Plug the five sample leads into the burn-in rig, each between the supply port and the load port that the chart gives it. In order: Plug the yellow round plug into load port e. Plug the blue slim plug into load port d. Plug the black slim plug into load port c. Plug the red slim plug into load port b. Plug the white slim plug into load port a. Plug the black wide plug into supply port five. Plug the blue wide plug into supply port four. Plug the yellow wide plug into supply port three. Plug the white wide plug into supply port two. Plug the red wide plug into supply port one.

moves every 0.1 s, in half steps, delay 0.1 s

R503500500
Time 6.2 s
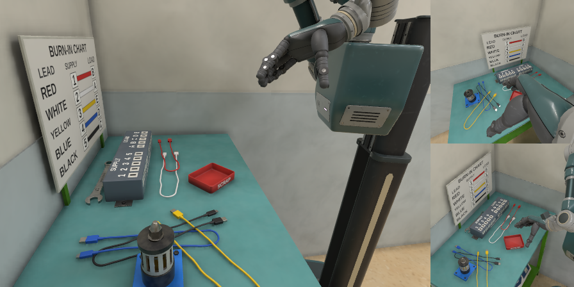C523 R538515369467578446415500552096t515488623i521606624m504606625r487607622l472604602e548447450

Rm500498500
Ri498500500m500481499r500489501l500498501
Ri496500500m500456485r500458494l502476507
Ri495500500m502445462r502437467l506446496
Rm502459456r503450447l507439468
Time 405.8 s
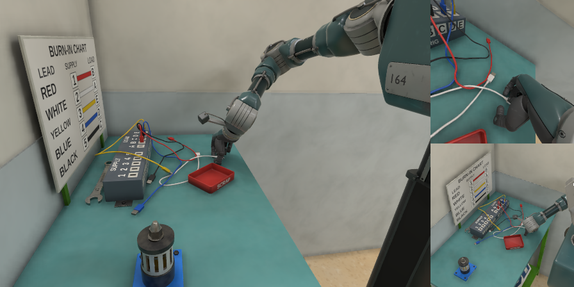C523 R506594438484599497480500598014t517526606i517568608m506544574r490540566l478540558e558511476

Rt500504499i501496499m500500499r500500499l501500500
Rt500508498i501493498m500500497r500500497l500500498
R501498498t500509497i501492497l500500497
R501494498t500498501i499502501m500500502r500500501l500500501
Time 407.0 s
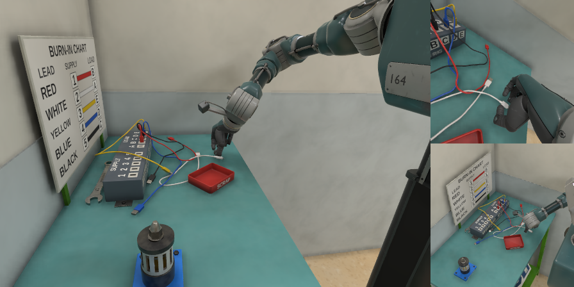C523 R506585437484599496479501598012t517528606i517566608m506543574r490540566l479539559e560507478

R500452500489470501500
R500460500487464500500
R500466500486462498500
R500470500487462497500
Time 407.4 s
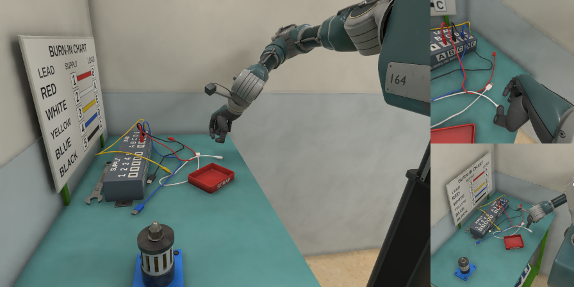C523 R506575437486598486460508591012t517528606i517566608m506543574r490540566l479539559e568496483

R501474498487464497500
R500476500487464497500
R500480500488464495500
R500482500490464497500
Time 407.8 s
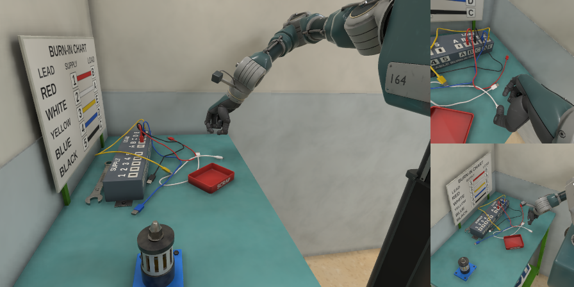C523 R506570437494596473438517576012t517528606i517566608m506543574r490540566l479539559e578486485

R500486500490462497500
R500488500490462494500
R500490500492462494500
R498494499492464494500
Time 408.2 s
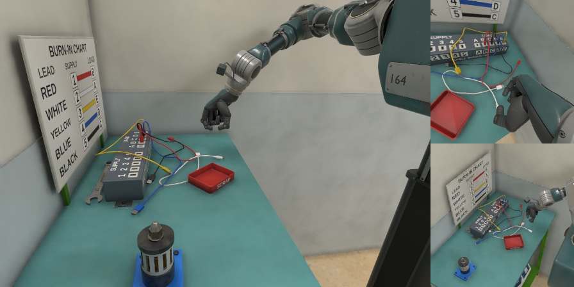C523 R507567437507594466421526555012t517528606i517566608m506543574r490540566l479539559e583480486

R498496499494464495500
R498498499494462495500
R500498500494462495500
R500498497495462496500
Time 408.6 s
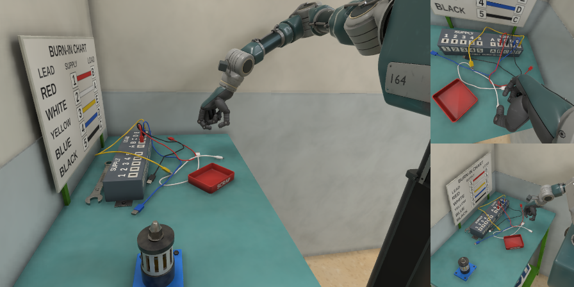C523 R507566437522591465409533527012t517528606i517566608m506543574r490540566l479539559e583479486

R500498497495464496500
R501500498497476497500
hold
hold
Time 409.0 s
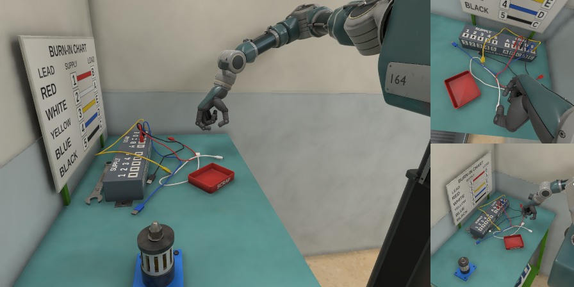C523 R507566437532589468407536507012t517528606i517566608m506543574r490540566l479539559e582481486

hold
hold
R501500498501484498500
R500500497500468497500
